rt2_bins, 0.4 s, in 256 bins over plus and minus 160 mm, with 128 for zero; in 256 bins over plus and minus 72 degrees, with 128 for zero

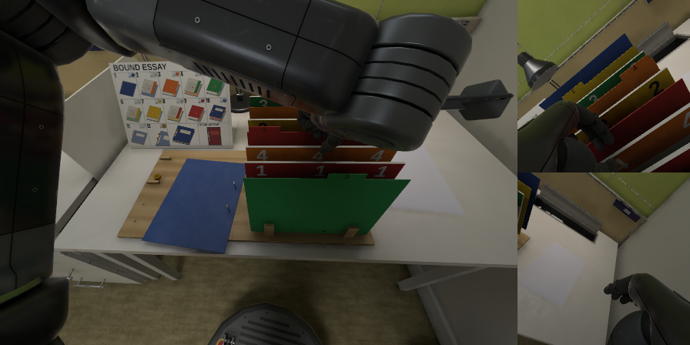R 370 -479 384, 0 0 -100, 100 0 0, 96, tips 15 -12 123, 21 106 124, 4 106 125, -13 107 122, -28 104 102. L 459 -35 257, 21 3 -98, -96 -17 -21, 16, tips 15 -31 124, 23 -63 125, 6 -63 125, -10 -40 66, -22 -39 59. Base. Head 13 40. Camera 164 16 497, 62 17 -76, 22 -98 -4

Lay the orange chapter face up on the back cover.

0 128 128 128 128 128 128 0 128 128 128 128 128 128 128 128 128 128 128 128 128 128 128 126 129 111 128 128 128 224 128 127 128 128 130 128 128 129 128 128 128 129 129 128 128 128 128 128 128 128
